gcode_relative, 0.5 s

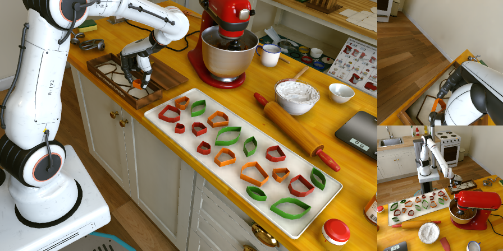R 486 285 980, -1 1 -100, -41 91 2, 20, tips 21 37 177, 21 93 178, 9 63 91, -14 60 82, -31 59 74. Base. Camera 39 -600 1649, 47 58 -67, 81 -58 6

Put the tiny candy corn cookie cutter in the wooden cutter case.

G91 G1 X0.3 Y-0.2 Z-23.0 A0.0 B0.0 C0.0 S4.8
